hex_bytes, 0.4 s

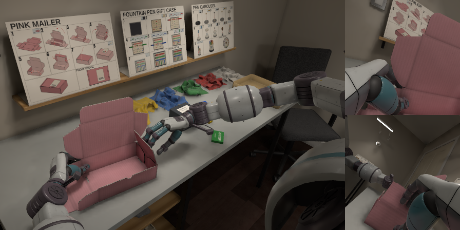R -1 678 848, -57 71 -42, -57 -71 -42, 55, tips 21 20 153, 30 94 154, 6 96 154. L -257 719 766, 45 55 70, 70 27 -66, 0, tips 23 -47 153, 32 -67 154, 6 -62 153. Base. Camera 763, 5 52 85, 100 -10 0

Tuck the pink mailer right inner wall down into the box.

7FE83F85C8167E880985580080080080180D803800800800800800800800800800FFF8008008008008008008007D7823800800800
